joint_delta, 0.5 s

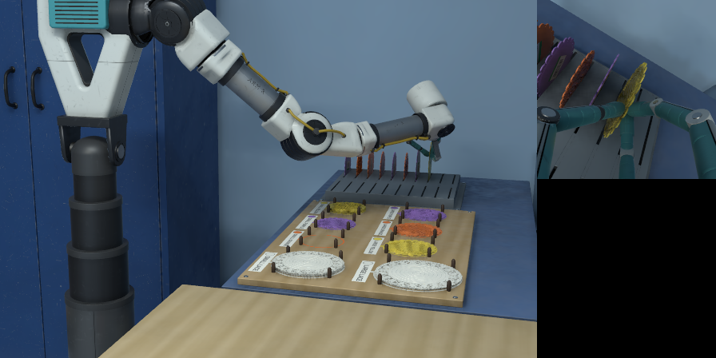R joints 15 41 40 59 -118 64 -147, 607 -718 893, 79 0 -61, 0 -100 0, 0, tips 0 -8 199, 5 3 199, -4 3 199. Torso joints 386. Base. Camera -1578 -878 1300, 94 27 -22, 28 -96 0

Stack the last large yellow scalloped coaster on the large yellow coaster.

R481510515542502528530502t500509497i488492494m513491494 B500500500
